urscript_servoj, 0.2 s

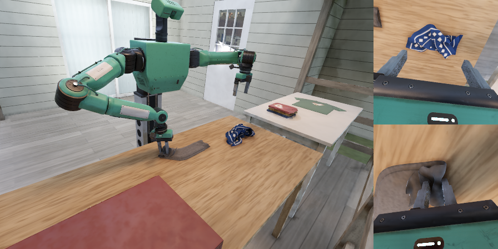R joints 72 55 -110 128 -127 64 -50, 403 -209 818, 11 9 -99, -72 -68 -15, 24. L joints 98 66 -90 122 -83 95 -124, 474 310 1091, -1 -1 -100, 0 100 -1, 110. Torso joints 681. Base. Camera 1084 -690 1391, -66 61 -44, 65 75 7
servoj([1.2576, 0.9582, -1.9217, 2.2296, -2.2225, 1.1153, -0.8790]) # right
rq_move(198) # right
servoj([1.7167, 1.1456, -1.5701, 2.1222, -1.4442, 1.6504, -2.1607]) # left
rq_move(0) # left
set_torso([0.681])
set_base([0.000, 0.000, 0.0000])

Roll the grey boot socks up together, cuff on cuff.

servoj([1.2578, 0.9351, -1.9162, 2.2027, -2.1962, 1.1125, -0.8885]) # right
rq_move(221) # right
servoj([1.7171, 1.1443, -1.5700, 2.1203, -1.4434, 1.6511, -2.1611]) # left
set_base([0.000, 0.000, -0.0003])
